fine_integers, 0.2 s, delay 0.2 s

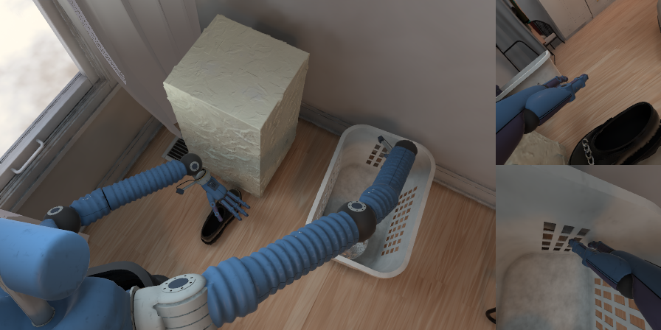R 494 -1052 173, -8 50 -86, 14 -85 -50, 51, tips 78 101 98, 37 161 108, 8 173 117, -24 160 116. L 541 -364 170, -20 1 -98, 68 72 -13, 54, tips 78 -101 98, 37 -164 106, 6 -175 115, -25 -167 107. Camera 19 -392 1713, 40 -8 -91, -26 -97 -2
49443,-105245,17301,-26077,-2132,606,5098,7774,10112,9818,3667,16114,10849,778,17306,11714,-2443,15986,11580,54112,-36401,17027,-11092,-27274,953,5355,7752,-10078,9833,3697,-16383,10588,588,-17484,11501,-2459,-16665,10721

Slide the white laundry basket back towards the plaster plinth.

49489,-105284,17356,-26139,-2170,566,4850,7703,10090,9792,3719,15907,11262,578,17006,12014,-2443,16072,11513,54113,-36402,17020,-11095,-27270,953,5380,7746,-10098,9851,3597,-16383,10688,523,-17705,11202,-2458,-16701,10725
